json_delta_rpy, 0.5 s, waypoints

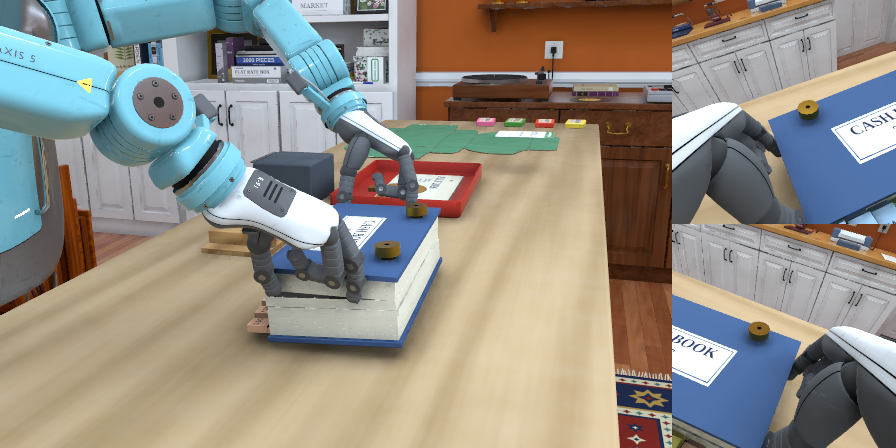R 631 -132 71, -1 46 -89, 100 -3 -3, 41, tips 8 10 124, 12 89 125, 6 44 72. L 630 132 73, -1 -45 -89, -100 -3 2, 43, tips 8 -7 124, 12 -88 125, 6 -44 73. Base. Camera 839 -732 309, -28 92 -27, 96 29 -2

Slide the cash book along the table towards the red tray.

{"right": {"position": {"x": -1.9, "y": 11.2, "z": 8.5}, "rotation": {"roll": 1.2, "pitch": -1.0, "yaw": 1.5}, "grip": 0.42, "thumb": {"thumb_x": 7.5, "thumb_y": -1.2, "thumb_z": 0.0}, "index": {"index_x": 3.2, "index_y": -3.5, "index_z": 0.6}, "middle": {"middle_x": 0.0, "middle_y": 0.0, "middle_z": -0.1}}, "left": {"position": {"x": -1.8, "y": -11.0, "z": 8.5}, "rotation": {"roll": -1.2, "pitch": -0.9, "yaw": -1.5}, "grip": 0.44, "thumb": {"thumb_x": 7.2, "thumb_y": 0.1, "thumb_z": 0.6}, "index": {"index_x": 2.9, "index_y": 3.8, "index_z": 0.5}, "middle": {"middle_x": 0.0, "middle_y": 0.0, "middle_z": 0.5}}, "base": {"forward": 0.0, "left": 11.3, "turn_left": 0.0}}
